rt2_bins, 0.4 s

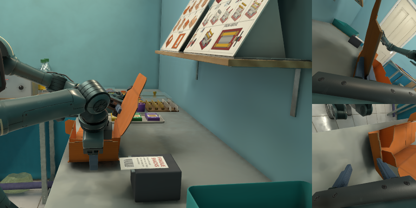R 452 -258 68, 0 53 -85, 2 85 53, 69. L 551 95 107, -1 -100 -1, -91 0 41, 2. Base. Camera 460 -1040 361, 19 96 -19, 98 -19 4

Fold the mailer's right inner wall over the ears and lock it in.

0 129 159 120 184 127 128 94 128 128 128 128 128 128 255 128 128 128
